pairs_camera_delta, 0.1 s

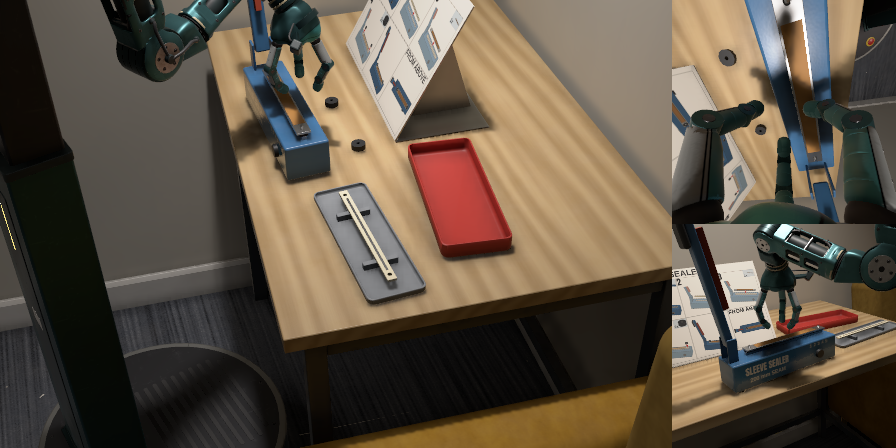R -68 -273 1870, 6 78 63, -89 -24 38, 54, tips 0 -36 153, 30 17 152, -30 18 152. Base. Camera 1056, -5 -79 -61

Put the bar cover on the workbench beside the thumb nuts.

position x=-9 y=+11 z=-13 rotation rx=-0.3 ry=+7.5 rz=+6.3 grip=+1 index index_x=+0 index_y=+0 index_z=+0 middle middle_x=+0 middle_y=+0 middle_z=+0 | base forward=+0 left=+0 turn_left=+0.0
